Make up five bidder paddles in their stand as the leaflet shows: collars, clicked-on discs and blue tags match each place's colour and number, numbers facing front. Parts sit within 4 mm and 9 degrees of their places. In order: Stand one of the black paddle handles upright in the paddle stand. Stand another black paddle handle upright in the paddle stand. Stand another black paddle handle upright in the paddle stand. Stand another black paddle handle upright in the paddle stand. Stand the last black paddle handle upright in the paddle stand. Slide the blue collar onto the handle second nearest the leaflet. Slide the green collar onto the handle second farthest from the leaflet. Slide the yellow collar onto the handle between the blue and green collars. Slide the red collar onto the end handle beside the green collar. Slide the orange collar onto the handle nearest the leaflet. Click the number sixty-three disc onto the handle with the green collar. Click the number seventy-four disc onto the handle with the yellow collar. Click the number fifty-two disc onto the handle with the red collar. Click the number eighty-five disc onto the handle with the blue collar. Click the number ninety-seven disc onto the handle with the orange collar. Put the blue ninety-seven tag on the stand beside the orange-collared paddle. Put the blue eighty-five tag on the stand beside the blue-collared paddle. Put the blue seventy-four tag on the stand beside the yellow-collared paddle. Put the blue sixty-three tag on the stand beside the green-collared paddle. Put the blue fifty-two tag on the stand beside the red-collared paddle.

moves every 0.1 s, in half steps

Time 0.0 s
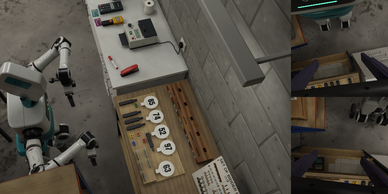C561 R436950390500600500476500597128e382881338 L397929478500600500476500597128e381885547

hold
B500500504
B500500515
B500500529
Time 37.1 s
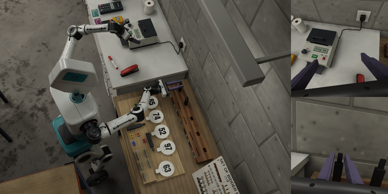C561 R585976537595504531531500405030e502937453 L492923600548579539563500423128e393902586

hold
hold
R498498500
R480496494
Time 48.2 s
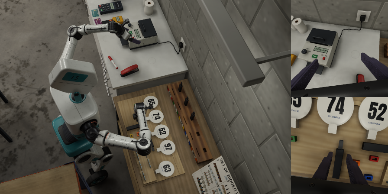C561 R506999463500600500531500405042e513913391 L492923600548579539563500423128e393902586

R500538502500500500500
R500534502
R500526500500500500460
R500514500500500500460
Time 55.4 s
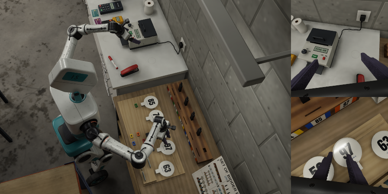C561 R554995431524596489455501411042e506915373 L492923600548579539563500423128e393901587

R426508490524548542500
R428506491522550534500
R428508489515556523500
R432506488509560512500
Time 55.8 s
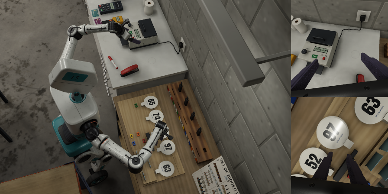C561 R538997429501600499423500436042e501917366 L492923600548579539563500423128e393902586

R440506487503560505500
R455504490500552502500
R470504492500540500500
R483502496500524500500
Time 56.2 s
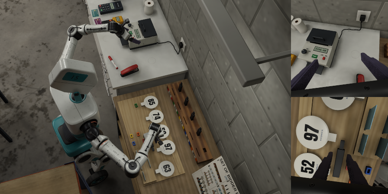C561 R530998427500600500407500464042e497919360 L492923600548579539563500423128e393902586

hold
hold
hold
R500514500
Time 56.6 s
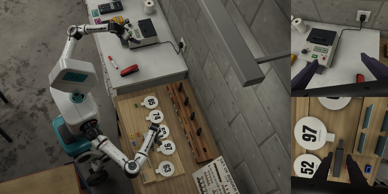C561 R529998427500600500405500468042e497919360 L492923600548579539563500423128e393902586

R500528500
R500536502e506496509
R500536502e508500510
R502530500
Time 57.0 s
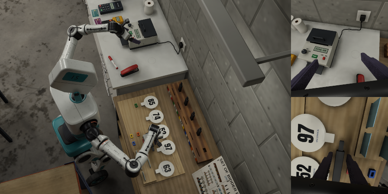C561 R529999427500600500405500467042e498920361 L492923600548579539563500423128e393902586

R500526498500502500460
R500514500500500500460
R500506500500500500460
R500500500500500500462
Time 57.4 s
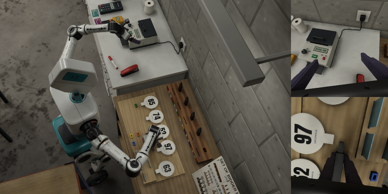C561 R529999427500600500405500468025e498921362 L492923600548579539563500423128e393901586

hold
R500500500
R500496500
R502478500500496500500
R508460498500490500500
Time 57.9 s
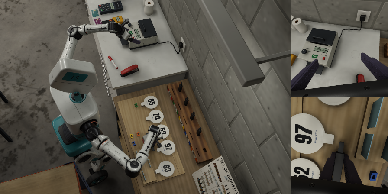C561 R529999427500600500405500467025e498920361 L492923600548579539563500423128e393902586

R521456493500472500500
R536462488500452500500
R550466485498442500500
R557468481495440495500
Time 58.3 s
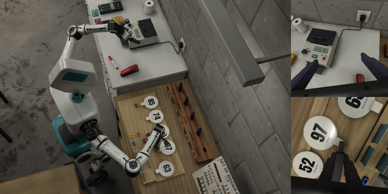C561 R536998424499600500421499439025e498919361 L492923600548579539563500423128e393901586

R561472478488442484500e506484511
R563476478482448473500
R567476479478454464500
R565478479479456460500
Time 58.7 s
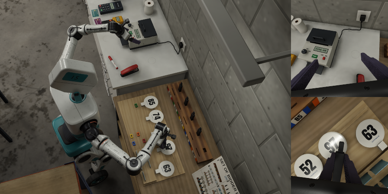C561 R549992420515599492447501415025e499916363 L492923600548579539563500423128e393902586

R565480479483456459500
R567478481487456458500
R568478485490456455500
R567478487494456454500
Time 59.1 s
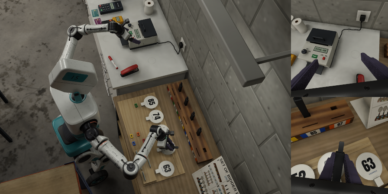C561 R565987416552585492483501401025e494920356 L492923600548579539563500423128e393902586

R565478490498458455500
R564478492500458455500
R562476493504458454500
R558476491508460453500
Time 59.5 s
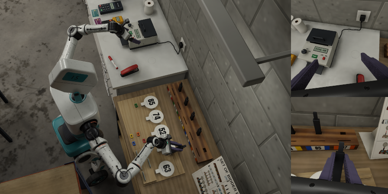C561 R579982414577563512515501401025e483925347 L492923600548579539563500423128e393902586

R549478491509472457500
R541482491510486463500
R537484492509494467500
R533484491509496467500
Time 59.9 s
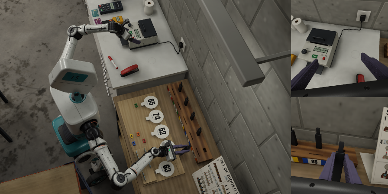C561 R588978412588540526529500404025e478927344 L492923600548579539563500423128e393902586

R531482491509498467500
R529482492510500469500
R527482494512500469500
R521482495510500469500
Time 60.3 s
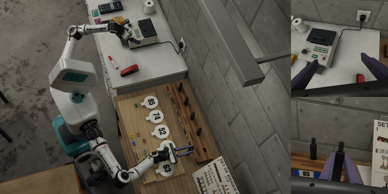C561 R595975410594516529530500405025e483926348 L492923600548579539563500423128e393902586

R516486499509500476500
R510490500505500487500
hold
R500500498500500498500
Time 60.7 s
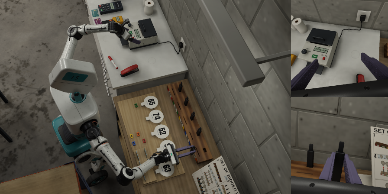C561 R598973410595501530530500405025e488926351 L492923600548579539563500423128e393902586

hold
hold
R518500506e508506508 Le500498500
R538500514e521508520
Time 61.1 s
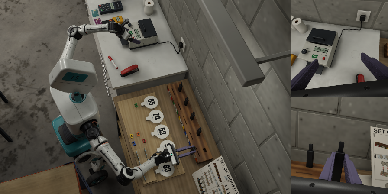C561 R598973410595500530530500405025e489927352 L492923600548579539563500423128e393902586

R558504520
R571500523
R575502524
R573502523
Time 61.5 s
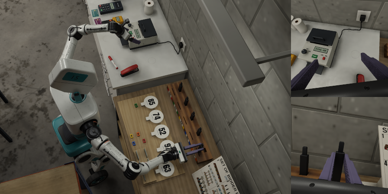C561 R611973414595500531531500405025e498929361 L492923600548579539563500423128e393901586

R557504516
R537508510
R519512504
R507518503
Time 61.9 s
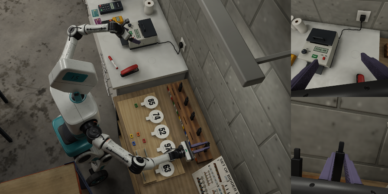C561 R623975418595500530530500405025e504931369 L492923600548579539563500423128e393901586

R500522500
R500520498
R498514500
hold
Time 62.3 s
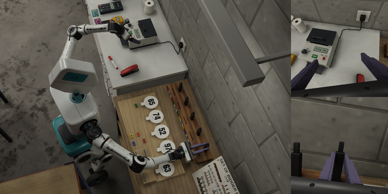C561 R622979418595500530530500405025e505933371 L492923600548579539563500423128e393901586

hold
R500510500
R500520500
R500524500e507506515
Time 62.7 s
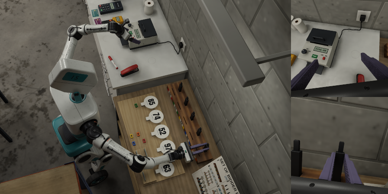C561 R622981418595500530530499405025e505934372 L492923600548579539563500423128e393901586

R500520500500500500517
R500510500
hold
R500500500
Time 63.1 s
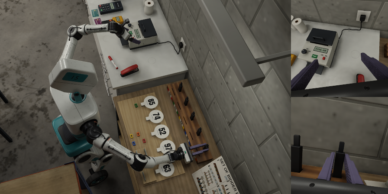C561 R622984418595500530530499405028e506935374 L492923600548579539563500423128e393902586

hold
hold
R496500499
R478498493
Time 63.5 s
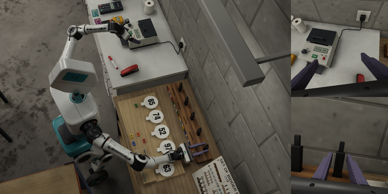C561 R622984417595500530530499405042e506935374 L492923600548579539563500423128e393902586

R456496487501500504500e471492451
R432498488497500515503
R417502496491500526500
R411506507489500533500
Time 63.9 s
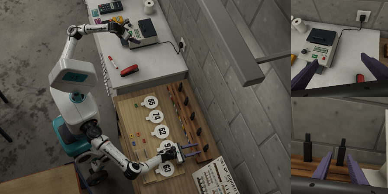C561 R606984415595515529529500404045e497930360 L492923600548579539563500423128e393901586

R413510515488498538500
R412510519488498538500
R406508521490502537500
R398510520492506537500
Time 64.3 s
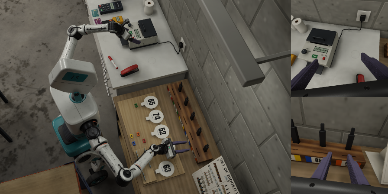C561 R586985419587542525528501404045e486926350 L492923600548579539563500423128e393901586

R394510519492514537500
R395512515494534538500
R393514509496554538500
R400512504498572529500e589476581 Le500502500
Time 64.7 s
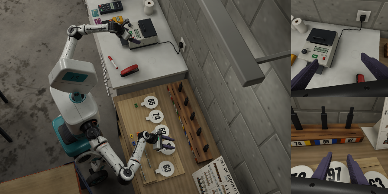C561 R563988422576564500498502400045e488925351 L492923600548579539563500423128e393901586

R413508497500584518500e605470614
R423504494501592512500
R423504494500594510500
R421504497499594506500e561492630
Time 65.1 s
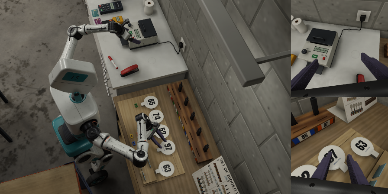C561 R546989421555571456437501423045e508920376 L492923600548579539563500423128e393902586

R420504501498594502500e544478617
R421504503498596500500e530468606
R421506505498596500500e516460591
R424508509498594500500e508472566
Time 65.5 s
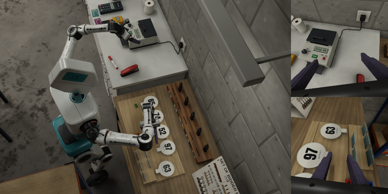C561 R529990422512571431402500482045e515914398 L492923600548579539563500423128e393901586

R427508512500592500500e503484542
R429510512500592500500e501498516
R432512515500592500500e501512494
R436516518500592502500e501522475
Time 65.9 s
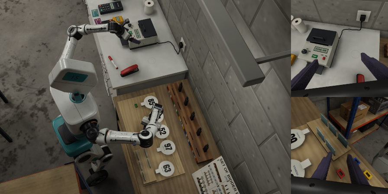C561 R515992425471571436409500542045e515913403 L492923600548579539563500423128e393902586

R443518521500590502500e496524456
R453518519500582500500e492518446
R463514516500572500500e489518441
R472510514500554500500e489516449
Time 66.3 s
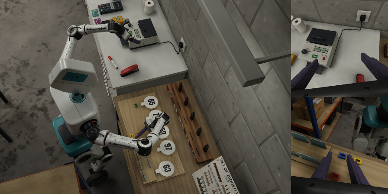C561 R505996429438571465451500587045e514918392 L492923600548579539563500423128e393902586

R482508510500536500500e489510461
R491504506500520500500e493504477
Re499504494
hold
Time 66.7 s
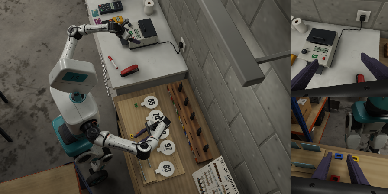C561 R502997431433570477467500594045e512920387 L492923600548579539563500423128e393902586

hold
R489510494
R476520491
R471526488
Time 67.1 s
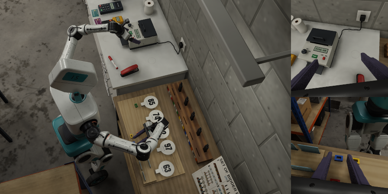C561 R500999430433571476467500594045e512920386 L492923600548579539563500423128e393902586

R473530490
R484532493
R493528497500500500460
R500516500500500500460
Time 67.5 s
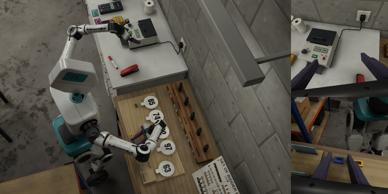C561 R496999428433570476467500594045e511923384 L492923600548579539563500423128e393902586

R500504500500500500460
R500500500500500500464
hold
hold
R500496500500498500500
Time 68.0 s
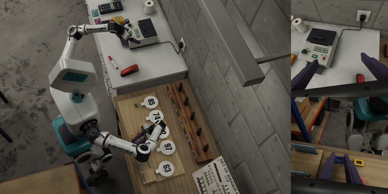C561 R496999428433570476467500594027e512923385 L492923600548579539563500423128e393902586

R506480499500494500500
R514462499502484500500
R532464497500462500500e514480544
R554474496500438500500e521482575
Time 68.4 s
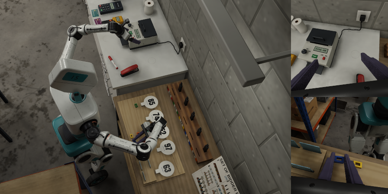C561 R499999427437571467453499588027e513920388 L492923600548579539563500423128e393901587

R580476499500422500500e520484590
R598472499500414498500e513480585
R611466502500408498500e507476576
R622464506500406498500e501472559
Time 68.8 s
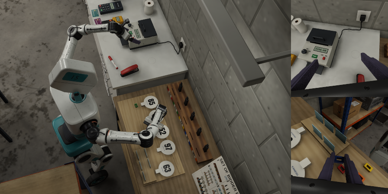C561 R516995427463571440414499552027e516916406 L492923600548579539563500423128e393902586

R634462511500408498500e497468544
R640460514500408498500e495464522
R645458517502406498500e494462499
R644458521502406498500e493462477
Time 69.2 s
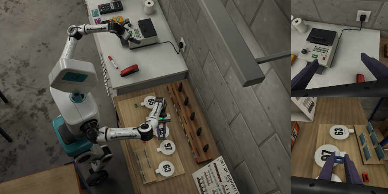C561 R549985431516571431403499477027e515909412 L492923600548579539563500423128e393902586

R642458524502406498500e491464457
R639460527502406500500e492482434
R632462530502406500500e490498416
R624462532502406498500e486506409
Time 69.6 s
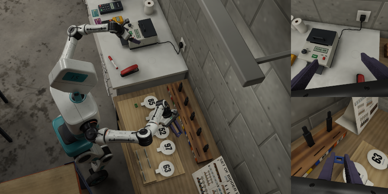C561 R579976436556571457440499420027e513905400 L492923600548579539563500423128e393902586

R614464532503406497500e483520403
R599470531504408499500
R577476526502416500500
R558478522502430498500
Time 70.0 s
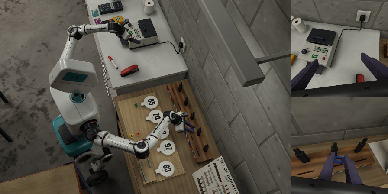C561 R600970443570572501503499400027e509908383 L492923600548579539563500423128e393902586

R540484516503448497500
R524490509504466499500
R513496503502482500500
hold
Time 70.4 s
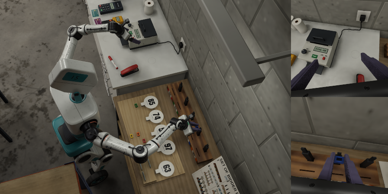C561 R606967445567571521530500405027e508910379 L492923600548579539563500423128e393902586

hold
hold
R515498505
R531498510
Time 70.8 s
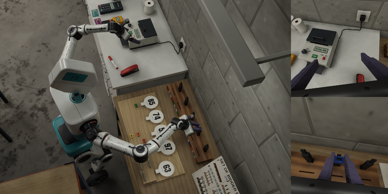C561 R608967445567571521530500405027e508910380 L492923600548579539563500423128e393902586

R533502511
R528506508
R517512504502500498500
R506518501
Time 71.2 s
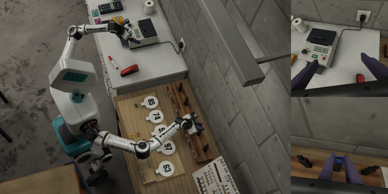C561 R614969448567571522531500405027e511912385 L492923600548579539563500423128e393902586

R500520500
R498522500
R500514500
hold
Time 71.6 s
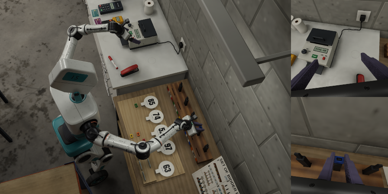C561 R614973448568570522531500405027e511913385 L492923600548579539563500423128e393902586

hold
hold
R500510500
R500520500
R500522500e503502505
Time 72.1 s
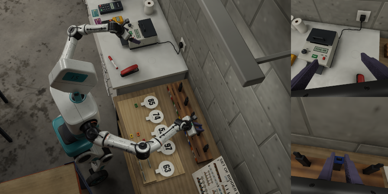C561 R614975447567571522531500405027e511914385 L492923600548579539563500423128e393902586

R500518500500500500517e501498504
R500510500
hold
hold
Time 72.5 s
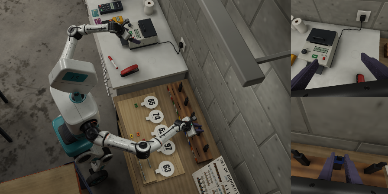C561 R614977447568570522531500405027e511914386 L492923600548579539563500423128e393902586

hold
hold
R496496501
R483482496
